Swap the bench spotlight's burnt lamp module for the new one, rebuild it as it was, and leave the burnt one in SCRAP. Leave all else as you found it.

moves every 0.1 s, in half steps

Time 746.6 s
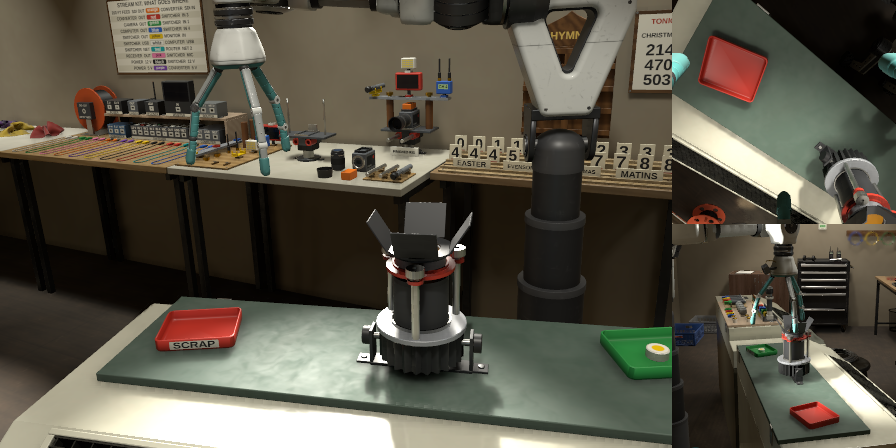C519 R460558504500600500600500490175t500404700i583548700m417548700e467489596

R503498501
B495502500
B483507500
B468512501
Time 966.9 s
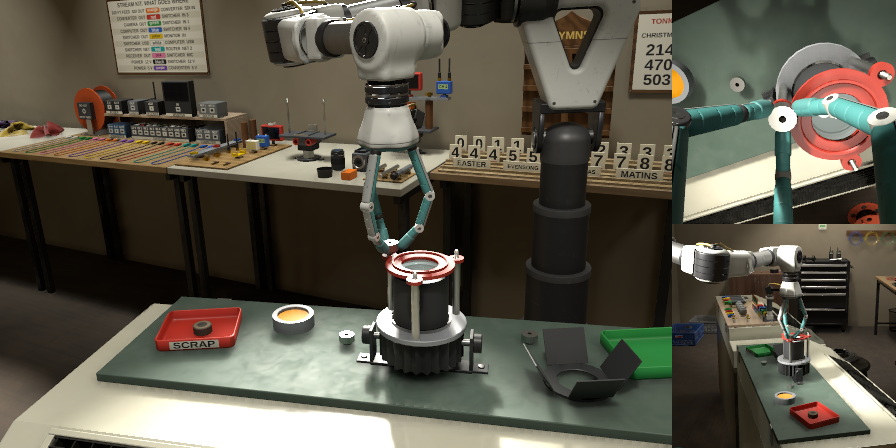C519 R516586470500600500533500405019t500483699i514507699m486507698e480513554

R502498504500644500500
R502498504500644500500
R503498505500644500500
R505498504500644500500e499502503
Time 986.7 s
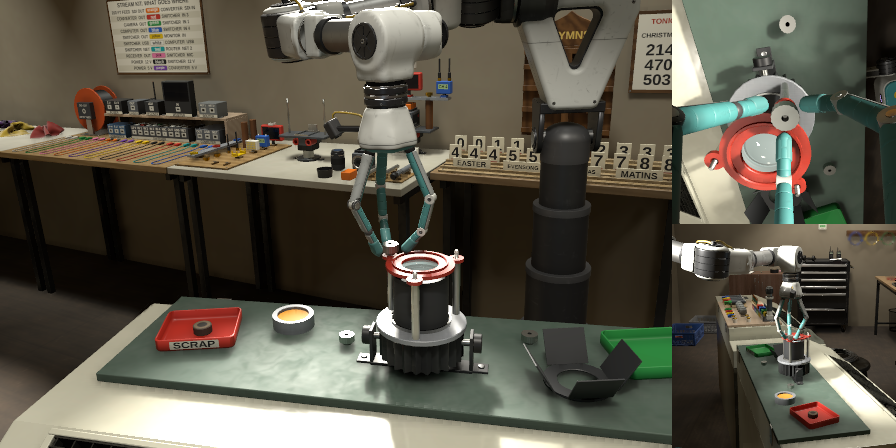C519 R516586470500600500572500569033t500477700i520511699m480511699e480511554

R504496503498352501500
R504496503498354501500e497492504
R502498504498354501500
R501498502500360500500
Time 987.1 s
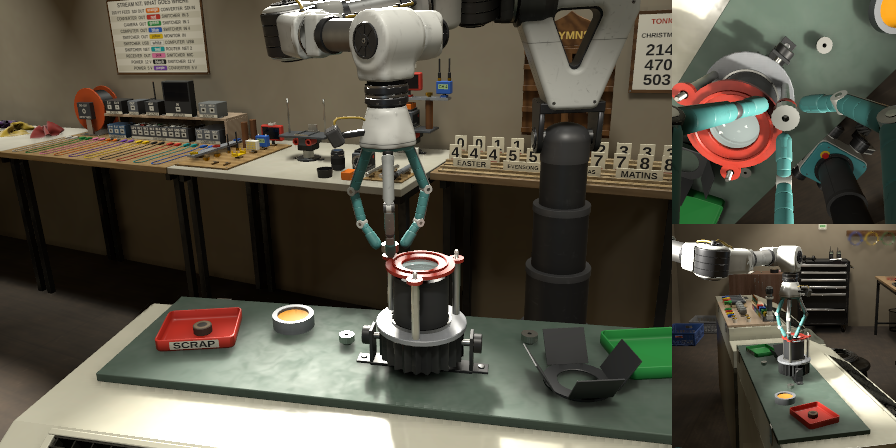C519 R516586470500600500497500600033t500477700i520511699m480511699e480510554

R501498502500398500500
R503496501
hold
hold
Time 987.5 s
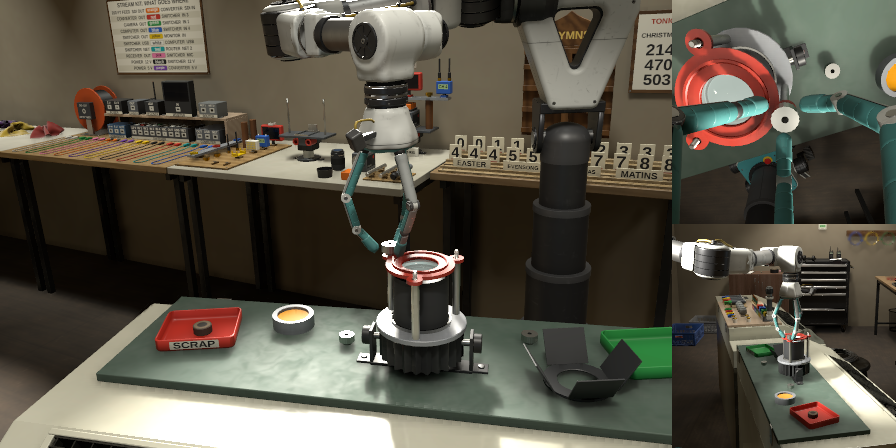C519 R516586470500600500455500589033t500477700i520511699m480511699e480510554

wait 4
R502498504
hold
hold
Rt500505500i496498500m504498500
hold
R504498503500506500500t500505500i496498500m504498500
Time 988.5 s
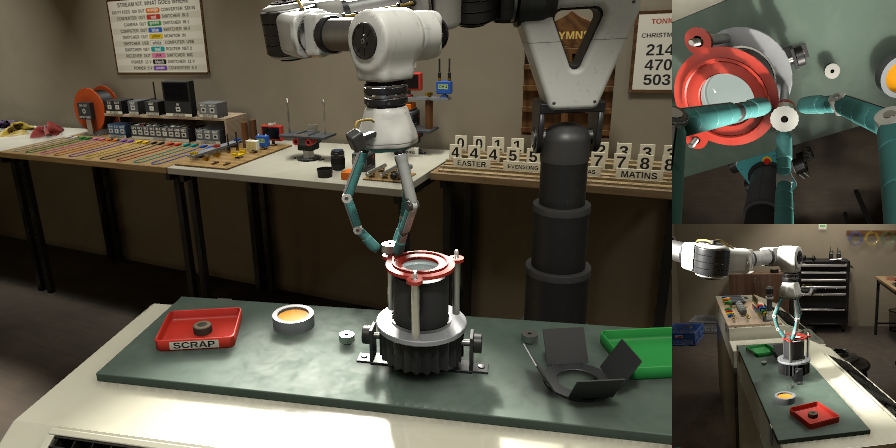C519 R516586470500600500454500589026t500481700i517509699m483510699e479510554

R504498503500518500500t500505500i496498500m504498500
R504498503500556500500i496498500m504498500
R502498504500596500500t500502499i498499499m502499499
R502498504500626500500t500507497i491496497m508495497
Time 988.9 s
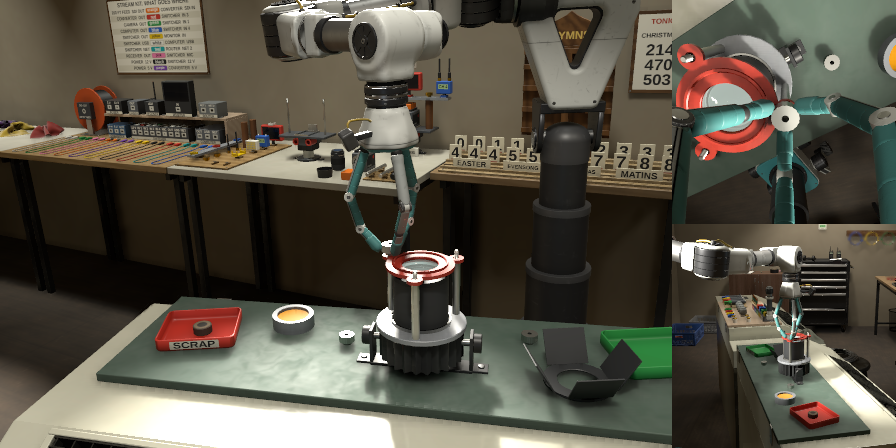C519 R516586470500600500478500598021t500483700i516508700m486509700e479510554

R502498504500640500500t500512496i484493494m513491495e499500503
R504496503500644500500t500509497i487496496m510493496
R504496503501646502500t500510497i487496496m510492496
R504496503500646500500t500509497i488497496m509493496
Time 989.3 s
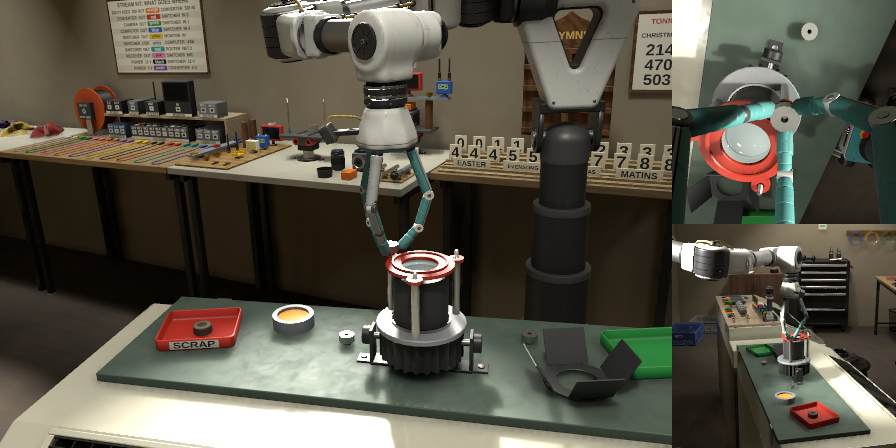C519 R515586470500600500555500584019t500484699i515506699m487508699e479511555

R504496503500646500500
R504496503500648500500t500510496i486496495m511492495e499502503
R504496503500648500500t500511496i484495494m513490494
R505496502500646500500t500508497i488498496m510492496
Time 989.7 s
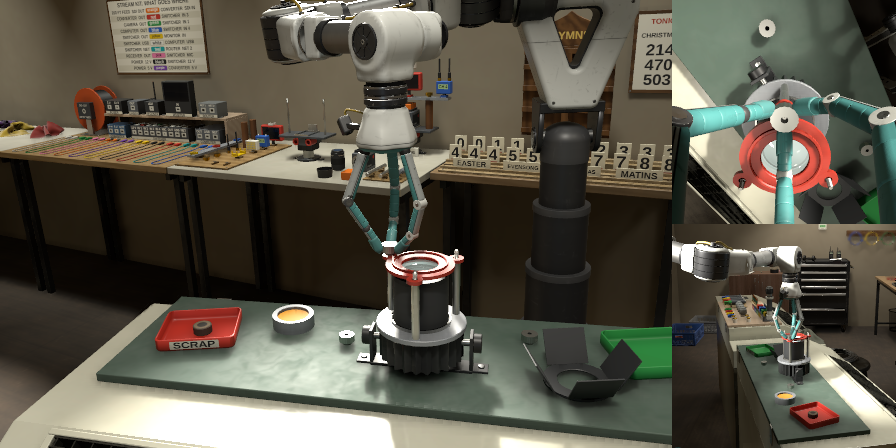C519 R515586470500600500599500516019t500485698i514507699m486508699e480511555

R505496502500646500500t500508498
R504496503500646500500e500500500
R503496501500646500500t500509497i487497496
R503496501500646500500t500510497m512492496
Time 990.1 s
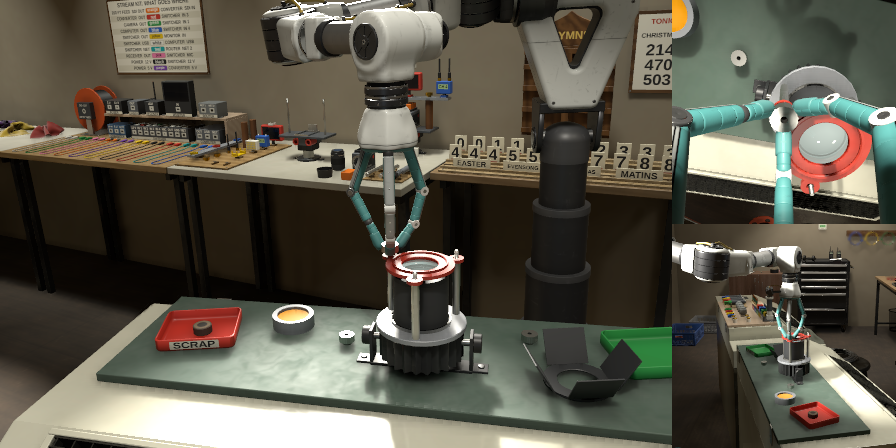C519 R515586470500600500579500438019t500484699i514507699m486508699e480512554

R503496501500646500500
R503496501500648500500
R503496501500648500500
R503496501500648500500e499502503
